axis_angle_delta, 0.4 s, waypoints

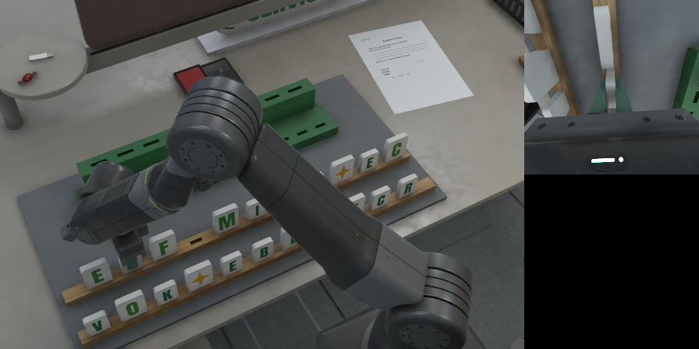R 474 359 59, 0 0 -100, 100 2 0, 11. Base. Camera -278 451 1223, 56 -28 -78, -45 -89 0

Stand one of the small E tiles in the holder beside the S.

position: 1.5 -0.8 5.4; rotation: 0.75 -0.66 0.04 0.1; gripper: 0.0
base: 0.0 0.0 0.0
